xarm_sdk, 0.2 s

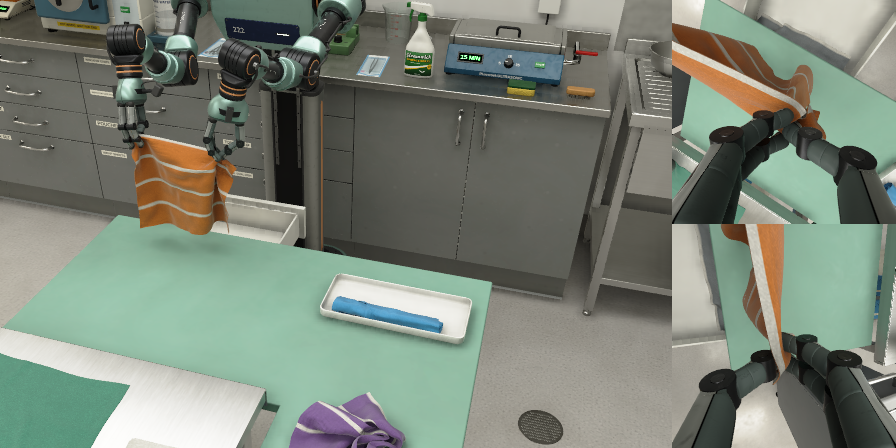R 692 -103 1118, 34 16 -93, 94 0 34, 0, tips 0 -4 145, 12 1 146, -12 4 148. L 691 110 1119, 10 -25 -96, -40 88 -26, 0, tips 0 7 143, 12 0 146, -12 -2 145. Base. Camera 2017 776 1884, -80 -23 -55, -28 96 1
right.set_servo_cartesian([692.1, -103.1, 1118.2, 159.7, -8.4, 93.0])
right.set_gripper_position(0)
right.move_thumb(0.0, -4.2, 144.7)
right.move_index(11.5, 0.8, 145.7)
right.move_middle(-11.5, 3.5, 147.9)
left.set_servo_cartesian([690.6, 109.7, 1118.7, -164.7, -0.7, -155.4])
left.set_gripper_position(0)
left.move_thumb(0.0, 7.2, 143.3)
left.move_index(11.5, 0.5, 146.3)
left.move_middle(-11.5, -1.7, 145.2)
base.move(0.0, 0.0, 0.0)

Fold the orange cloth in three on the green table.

right.set_servo_cartesian([688.7, -105.1, 1120.0, 159.8, -8.4, 93.0])
right.move_thumb(0.0, 20.5, 129.4)
right.move_index(11.5, -17.4, 134.9)
right.move_middle(-11.5, -19.3, 135.0)
left.set_servo_cartesian([687.3, 107.2, 1120.8, -164.8, -0.6, -155.5])
left.move_thumb(0.0, -13.3, 131.2)
left.move_index(11.5, 19.4, 135.2)
left.move_middle(-11.5, 14.1, 136.2)
base.move(-0.2, -0.2, 0.0)
